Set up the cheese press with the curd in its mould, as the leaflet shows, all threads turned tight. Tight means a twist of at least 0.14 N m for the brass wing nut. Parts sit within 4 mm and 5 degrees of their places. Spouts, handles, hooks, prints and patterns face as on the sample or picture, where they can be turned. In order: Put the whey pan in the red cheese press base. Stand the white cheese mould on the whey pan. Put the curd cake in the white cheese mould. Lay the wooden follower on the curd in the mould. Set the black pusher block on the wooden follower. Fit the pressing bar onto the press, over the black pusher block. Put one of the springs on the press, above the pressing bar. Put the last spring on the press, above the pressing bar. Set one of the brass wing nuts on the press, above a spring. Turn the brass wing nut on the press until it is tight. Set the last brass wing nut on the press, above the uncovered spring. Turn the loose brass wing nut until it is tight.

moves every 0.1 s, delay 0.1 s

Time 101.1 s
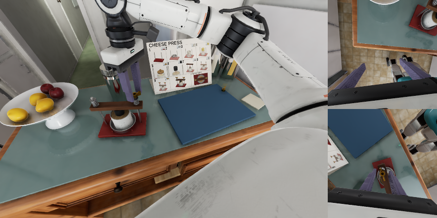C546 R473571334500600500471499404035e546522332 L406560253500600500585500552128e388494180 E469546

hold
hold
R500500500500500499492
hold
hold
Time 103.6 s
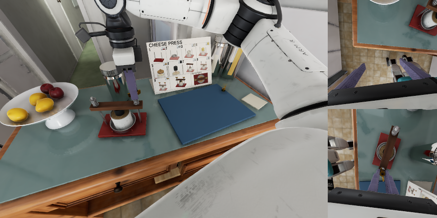C546 R472571334499600500488500599019e547514330 L406560253500600500585500552128e388494180 E469546

R500500500499520500500
R500500500500518500500
R500500500500518500500
R500500500499521500500
R500500500499533500500e500494498
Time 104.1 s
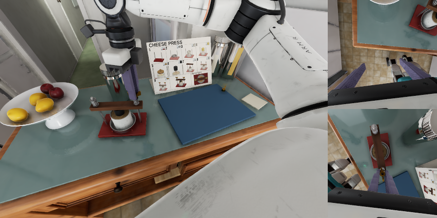C546 R472571334500600500529500596019e547512330 L406560253500600500585500552128e388494180 E469546

R500500500499547500500
R500500500499553500500
R500500500499555500500e500492497
R500500500499555500500
R500500500499555500500
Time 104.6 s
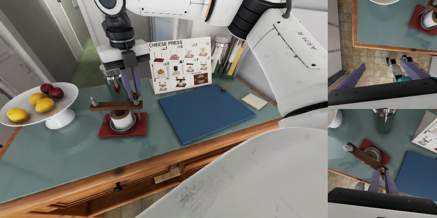C546 R473571334500600500591500542019e547508328 L406560253500600500585500552128e388494180 E469546

R500500500499555500500e500490496
R500500500499555500500
R500500500500555500500
R500500500500552500500e499490495
R500500500499539500500
